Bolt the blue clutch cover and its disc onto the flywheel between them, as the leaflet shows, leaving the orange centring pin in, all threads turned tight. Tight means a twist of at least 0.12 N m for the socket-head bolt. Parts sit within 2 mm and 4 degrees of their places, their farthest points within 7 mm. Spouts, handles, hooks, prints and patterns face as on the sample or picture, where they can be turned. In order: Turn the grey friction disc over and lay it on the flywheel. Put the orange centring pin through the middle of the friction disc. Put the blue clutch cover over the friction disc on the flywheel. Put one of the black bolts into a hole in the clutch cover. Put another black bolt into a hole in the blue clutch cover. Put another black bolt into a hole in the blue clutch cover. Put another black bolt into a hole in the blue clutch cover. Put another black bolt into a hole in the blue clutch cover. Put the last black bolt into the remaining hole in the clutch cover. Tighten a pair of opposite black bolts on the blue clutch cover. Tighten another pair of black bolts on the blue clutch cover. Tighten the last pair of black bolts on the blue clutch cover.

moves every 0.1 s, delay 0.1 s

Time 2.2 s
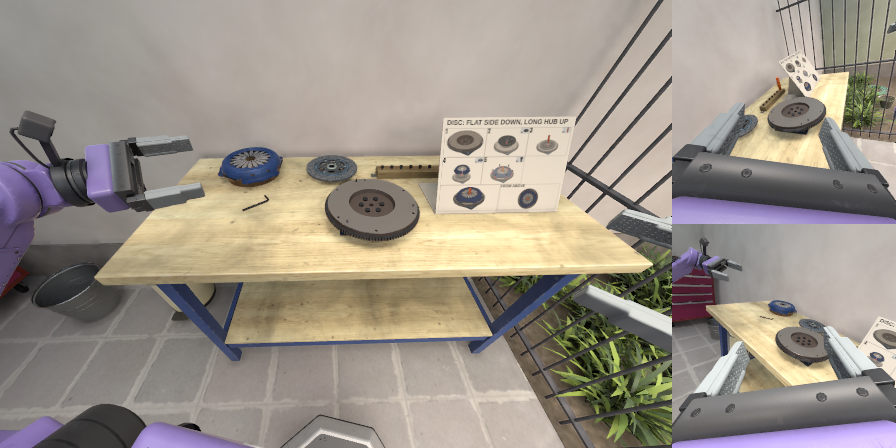C543 R572546289430507571564463567094e623603194 L440547339588507547541540418094e370592248

hold
R500498500 L500498500
R500492500e500492500 L500492500e500492500
R500484500e500484500 L500484500e500484500
R500475500e501476501 L500475500e500476501
R500469499e503471503 L500468500e499472502
R500470500e502472502 L500470500e500473502
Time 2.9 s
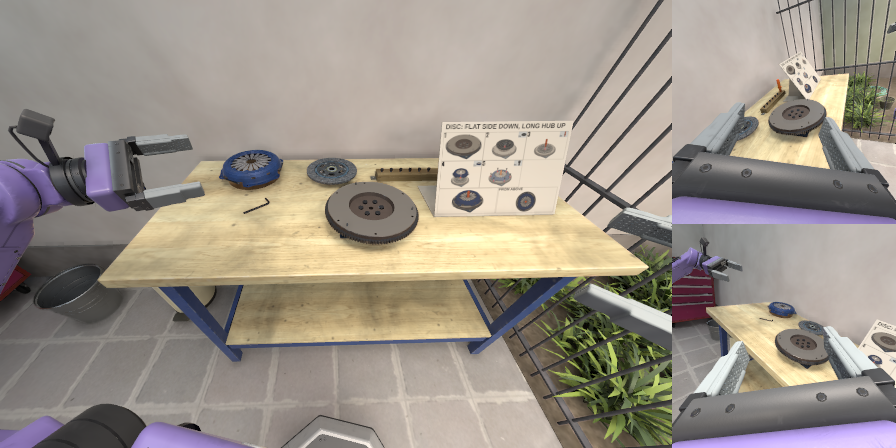C543 R572546289430507571564463567094e623602194 L440546339588507547541540418094e370592249

R500472500e501472501 L500472500e500473501
R500474500e500474500 L500474500e500474499
R500475500e499475500 L500475499e500474499
R500473500e500474500 L500473500e500473500
R500473500e500473500 L500473500e500473500
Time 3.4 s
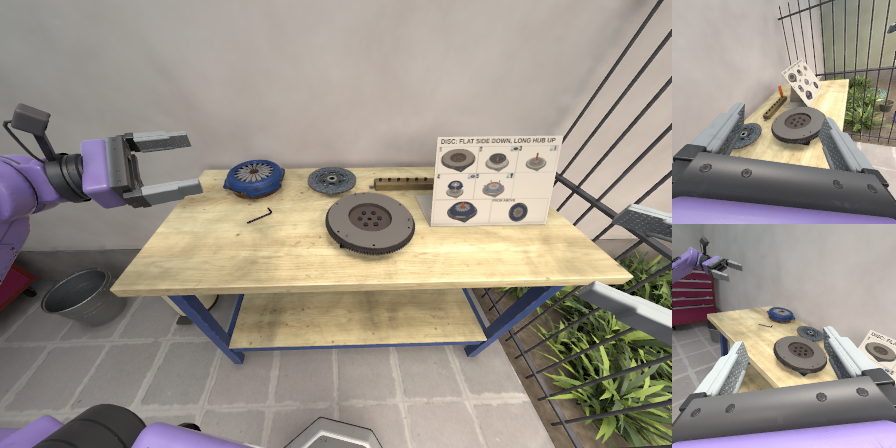C543 R572545289430507571564463567094e624602194 L440545339588507547541540418094e370591249

R500473500e500473500 L500473500e500473500
R500476500e498475498 L500477500e500475499
R500482500e496480496 L500482500e501479497
hold
hold
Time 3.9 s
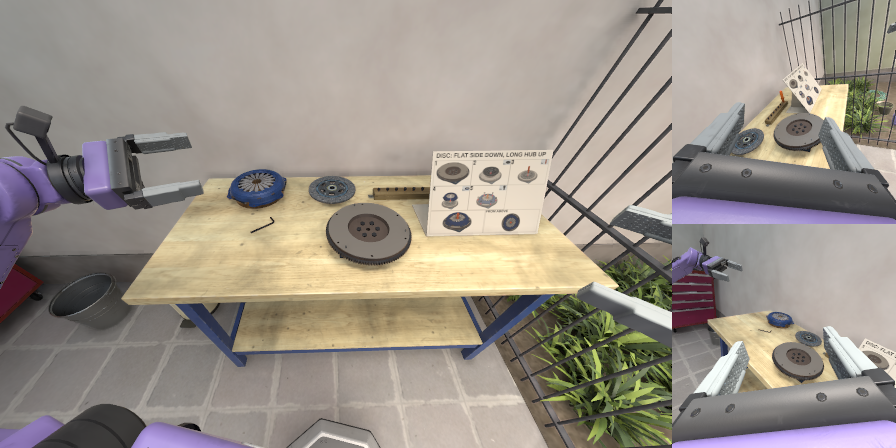C543 R572545289430507571564463567094e624602194 L440546339588507547541540418094e370592249

hold
hold
R500499500 B501500500
B509500500
B523500500
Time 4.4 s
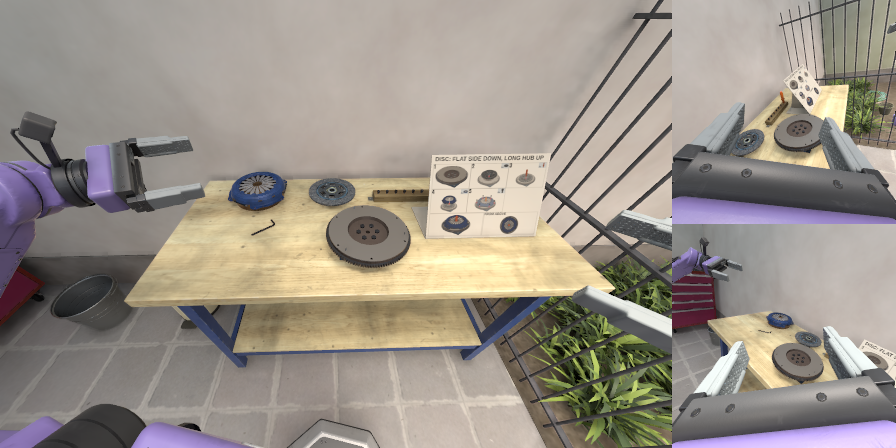C543 R572547289430507571564463567094e623603194 L440547339588507547541540418094e370592248

B538500500
L502503507 B550500500
B557500500
B558500501
B555500501
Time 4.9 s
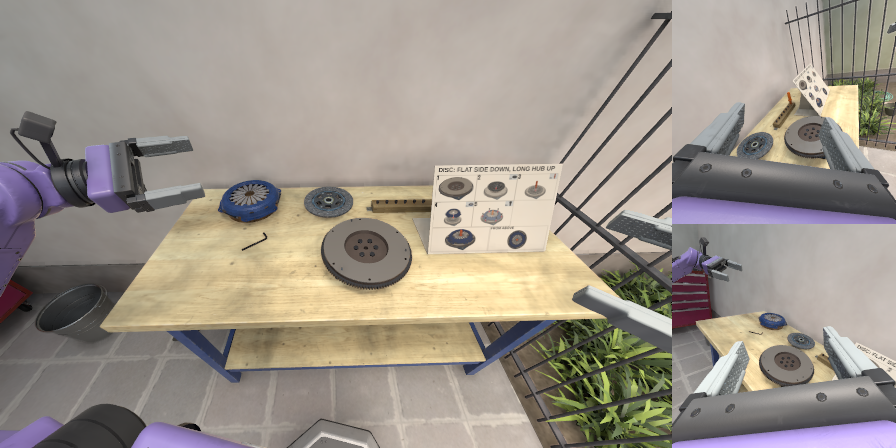C543 R572547289430507571564463567094e623603193 L440547339588507547541540418094e370592248

B548500500
B537500500
B523500500
B509500498
B500500488
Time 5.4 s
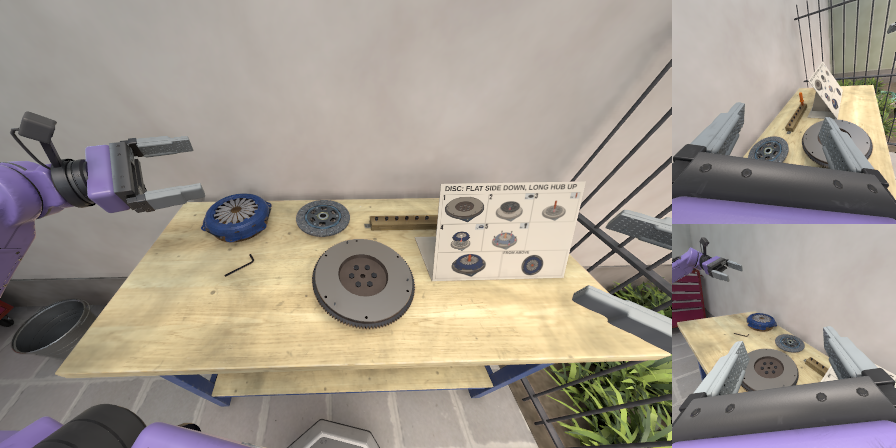C543 R571547289430507571564464568094e623603192 L440547338588507547541540418094e370592247

B498500472
L501499499 B500500454
R502501502 B501500442
L503501504 B500500435
R501500499 B500500433
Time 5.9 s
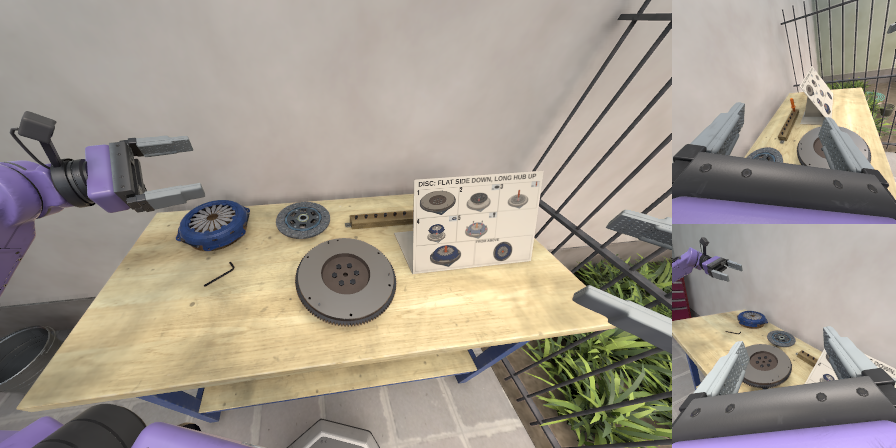C543 R572546289430507571564463567094e623603193 L440547339588507547541540418094e371592248

B500500436
B500500446
B500500460
B500500476
L498500500
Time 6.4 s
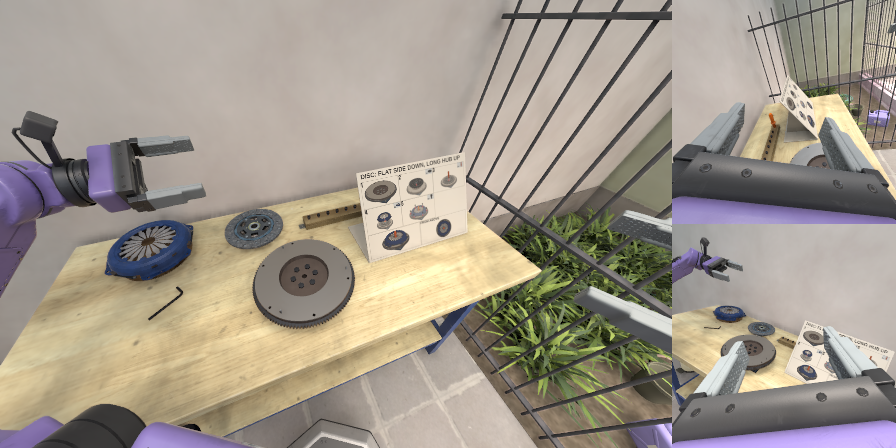C543 R572547289430507571564463567094e623603194 L441547339588507547541540418094e370592249

R498499500
hold
R499500501 L499500500
L500500500
hold
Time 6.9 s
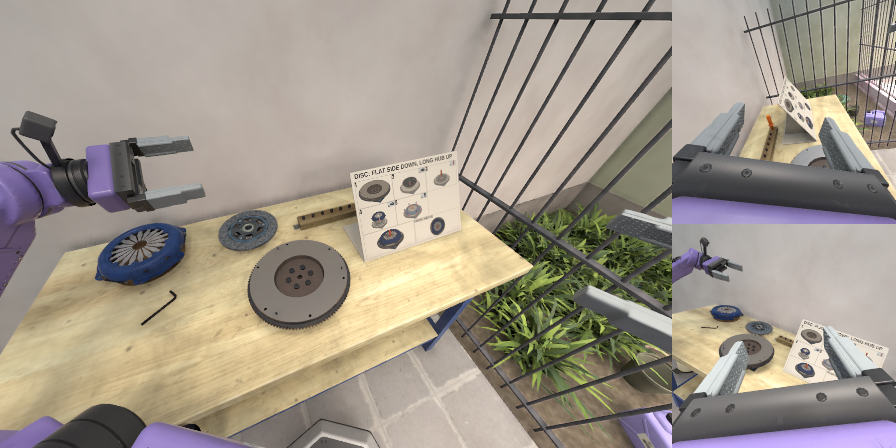C543 R571546289430507571564463567094e623603194 L440547339588507547541540418094e370592248

hold
hold
hold
R499505506499499499465 L502498502505501499465
R497510513497498499500 L504496504510501497500
R493517521495497498500 L505494507516500496500
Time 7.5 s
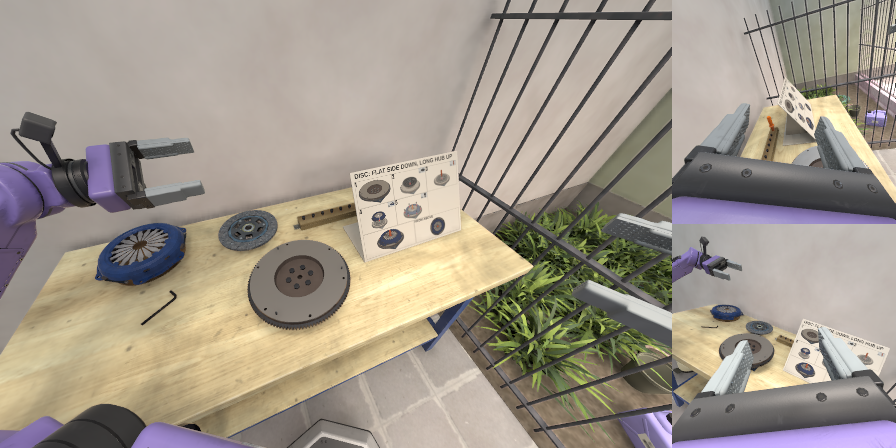C543 R571547290429508570564463568067e623603194 L441547339588505547541542419067e370592249

R489522526494497497500 L505494510519499495500
R484524527493497497500 L503495514521496496500
R481525526493497497500 L500497517521494496500
R478524523493496497500 L496500520520491497500
R476524522493496497500 L493503522518488498500
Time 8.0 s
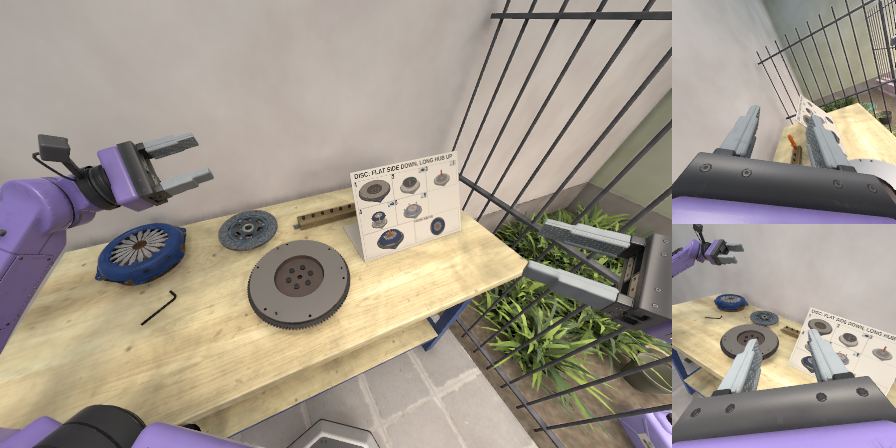C543 R565556301426517566559468574059e628595198 L442545344586486549547560435059e371596250

R474524520492496496500 L490507524516485499500
R473524518492496496500 L489512526514483501500
R471524515493497496500 L486517527512481503500
R470524514493497497500 L485521527510481506500
R469524512493496497500 L483525527507480508500
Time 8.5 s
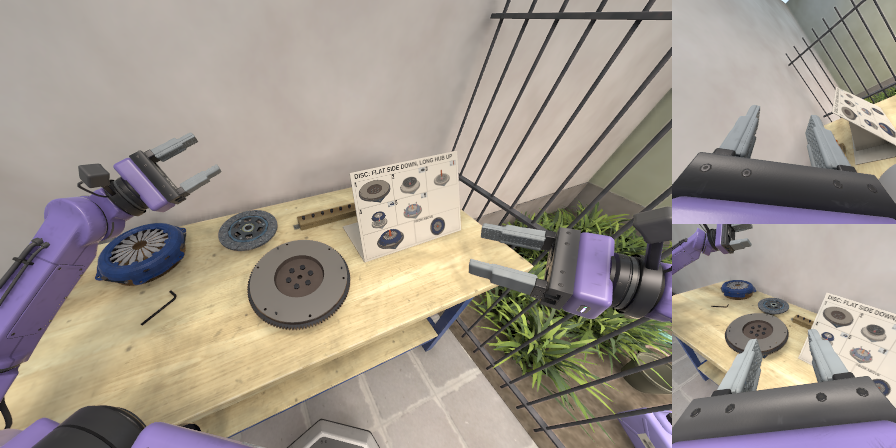C543 R554567309424528559553473581059e633584207 L438549355573475563558573462059e373601250

R469524510493496497500 L483529526505480510500
R468524507493496497500 L482533524503481511500
R468524505493496497500 L483536522501482513500
R468525503493496497500 L482539520499482514500
R469524503493496497500 L483540518497484515500
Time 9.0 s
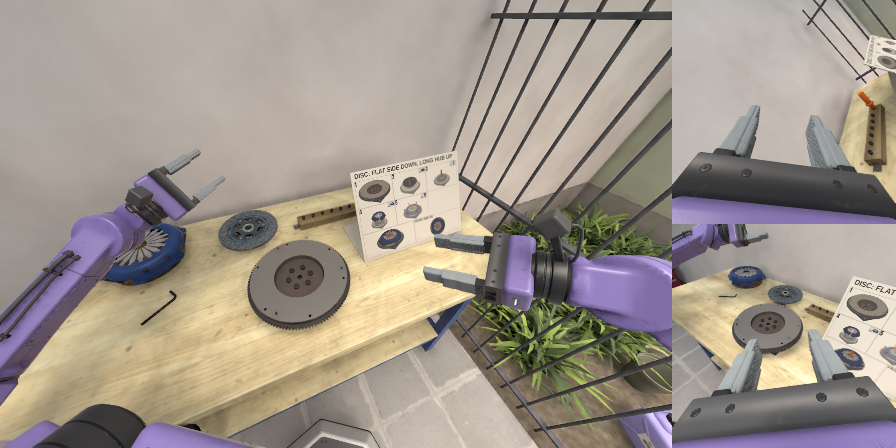C543 R540577313422537551546480586059e635572219 L430562365557481580553583483059e373600247

R474522503494497497500 L486535513496487513500
R480517505495498498500 L489529509496490511500
R485514506496498498500 L492525506497493510500
R486513507496498498500 L493525505496494510500
R483516509496498498500 L492531505495493512500
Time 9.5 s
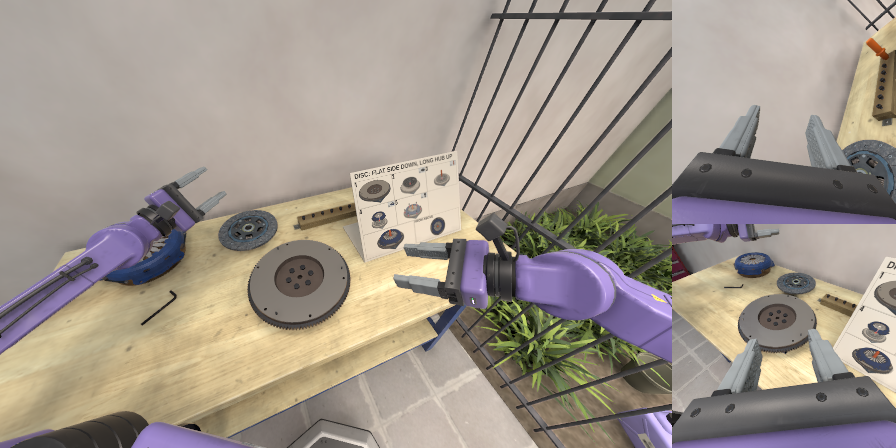C543 R531585315421543544542485589059e633563230 L425575370545493589540591487059e369584243

R479519512495497498500 L490538505493492514500
R477523514494497497500 L489545504492493516500
R475524515493496497500 L488548502490493518500
R474525516493496497500 L488550499489494519500
R473525516493496497500 L488551496488495519500
